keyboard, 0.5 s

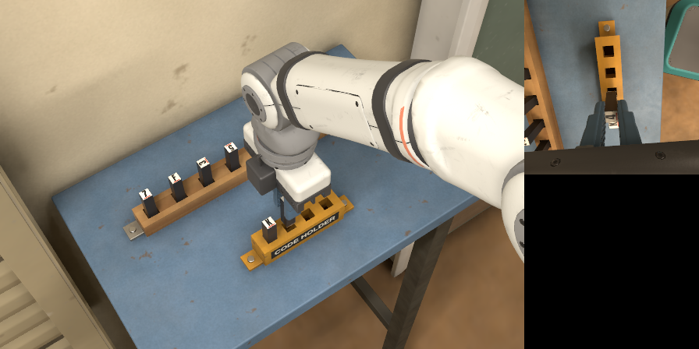R 1 759 451, 0 100 0, 55 0 -83, 13. Camera 854, -3 84 55, 100 4 0

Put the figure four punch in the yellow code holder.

> f8 w1 l1 x13
